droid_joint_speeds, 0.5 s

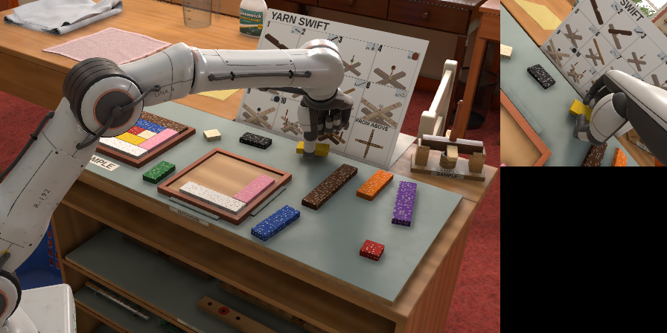R joints -16 35 64 15 64 -75, 751 315 898, 2 2 -100, 50 86 3, 15, tips 24 40 155, 25 90 157, 9 63 94, -14 59 84, -31 58 76. Torso joints 332. Base. Camera 287 -770 1563, 24 82 -52, 96 -27 1

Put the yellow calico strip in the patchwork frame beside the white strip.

[0.00, -0.71, 0.93, 0.11, -0.39, 0.27, 1.00, 0.000, 0.004, 0.000, 0.000, -0.002, -0.002, 0.000, 0.000, -0.007, 0.001, 0.003, -0.007, -0.001, 0.002, -0.007, 0.000, 0.000, 0.000, 0.000]
